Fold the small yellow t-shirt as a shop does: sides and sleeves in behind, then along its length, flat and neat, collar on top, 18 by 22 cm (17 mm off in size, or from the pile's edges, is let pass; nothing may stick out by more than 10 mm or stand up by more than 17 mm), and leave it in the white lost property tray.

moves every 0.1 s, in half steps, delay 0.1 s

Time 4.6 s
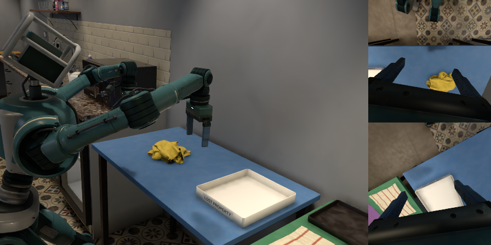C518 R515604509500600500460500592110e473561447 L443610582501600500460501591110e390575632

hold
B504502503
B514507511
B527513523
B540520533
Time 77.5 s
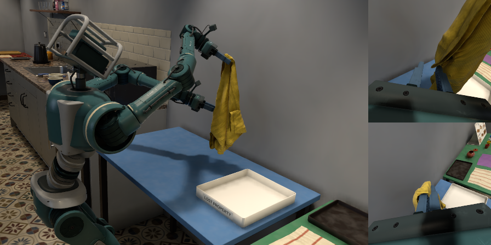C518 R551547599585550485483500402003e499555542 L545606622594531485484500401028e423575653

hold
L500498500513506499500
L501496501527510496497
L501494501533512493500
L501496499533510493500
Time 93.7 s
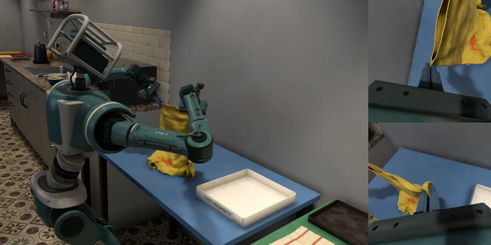C518 R520610594522566572596500471003e516599483 L478611648566574514439563452002e375584675

R557566545503508500500 L556566543517490500500e550516496
R557566545503508500500 L557568545517490500500e551518495
R559568546503508500500 L557570545517490500500
R559566546501508499500 L556568546516490499500
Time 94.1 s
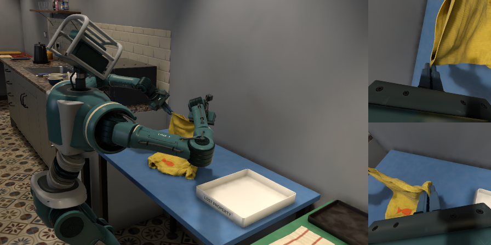C518 R532624603526565572594500466003e517606490 L490625657564572528443569455002e385587675

R557564545501508499500 L553566546511492500500
R556564543500510500500 L552566545
R555564542500510500500 L552564542503498500500
R553562540501508499500 L550562540
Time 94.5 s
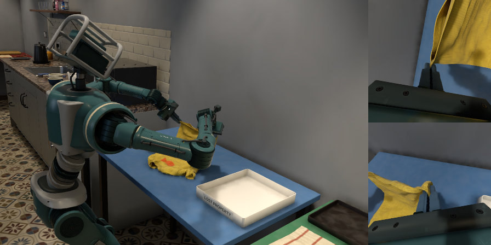C518 R544639613531565570592500460003e518612499 L501639667562570535445571457002e395593673

R552560539501508499500 L549560539
R552558539501508501500 L549560539
R549554539501508501500 L548558537
R548554535500508500500 L546554536
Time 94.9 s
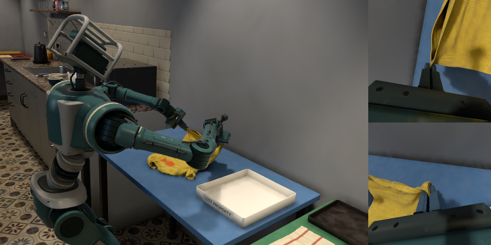C518 R555651621534565568589500455003e517617509 L512652675562570536445571457002e403600670

R543550533500508500500 L543550533
R542546532500508500500 L541546530
R536542529501506499500 L538542527
R534538526501506499500 L534538526
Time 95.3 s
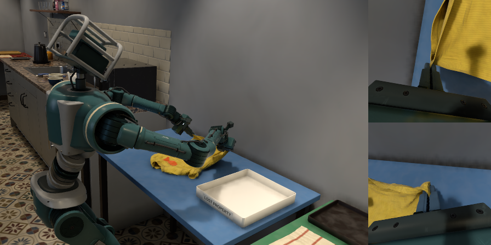C518 R564662628537565566587500451003e515621520 L521662682562570536445571457002e412607665

R531534523 L531534523
R528530520500504500500 L525530520
R524524516500504500500 L521524516
R518518513500504500500 L517518514
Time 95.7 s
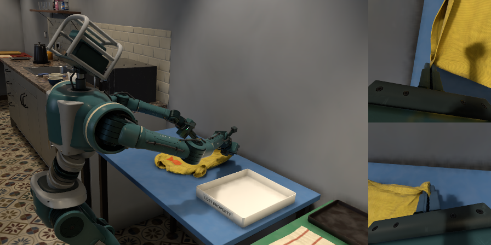C518 R570669632539564566586500448003e512623530 L527669686562570536445572457002e419612659

R513514510 L513512510
R508508506e497492517 L508508506
hold
R503500500 L501502501501500499500
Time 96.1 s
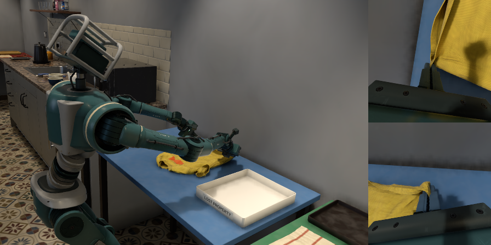C518 R572671634540564565585500447003e511623535 L529672688562569536445572457002e423614655

R500500500500502500500
hold
hold
hold
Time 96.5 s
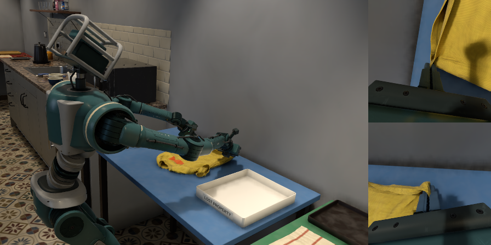C518 R572671634541564565585500447003e511622535 L529672688563569536445572457002e423614654

hold
hold
hold
R500500500500500500522 L500500500500500500518
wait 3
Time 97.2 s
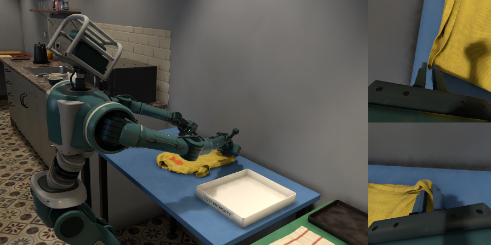C518 R572671634541564565585500447019e511622535 L529672688563569536445572457019e423614655

R500500500500500500512 L500498500500500500510
R497494494 L494490503
R490486487500500500503 L486478505500500500504
R488474476499504501500 L477468505
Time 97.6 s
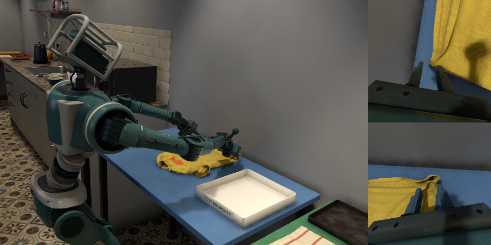C518 R572671633541564565585500447036e511622535 L528670689563569536445572457033e423614655

R485464467497508503500 L476460498500500500505
R484448455496514504500 L470446493e463458536
R478438446493520504504 L465434490
R472440446493524507500 L461440485497500503500
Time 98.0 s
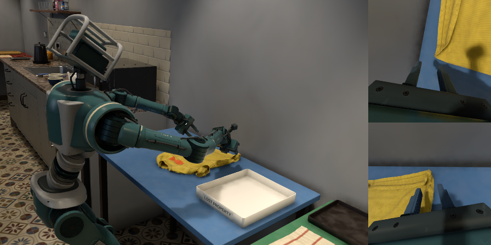C518 R568662625544567560580500441040e515619525 L523661688563569536445572458038e416608662

R467456454494526511500 L461458480496500504503
R465474461497528514500 L464476474494500508500
R462480464500530517500 L465482473494500511500
R462484467500530517500 L465484473493500513500
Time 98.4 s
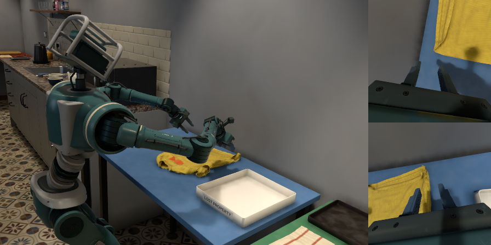C518 R562653616550572549567504426040e517615516 L515653683560572534442569456041e408601667

R462486467500530517503 L465486473491500514500
R464486468500530517500 L462486473491498514500
R462486467500530517500 L464486471491498514503
R464486468500530517500 L464488471493500513500
